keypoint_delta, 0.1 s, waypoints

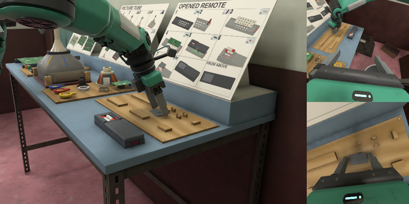R 19 269 799, 34 93 13, 40 -1 -92, 66. L -401 50 881, 59 58 -57, -71 4 -70, 110. Camera 292, 0 30 95, 100 0 0

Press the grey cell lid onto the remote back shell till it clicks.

R500502500500500500500500500 L500500500500500500500500500
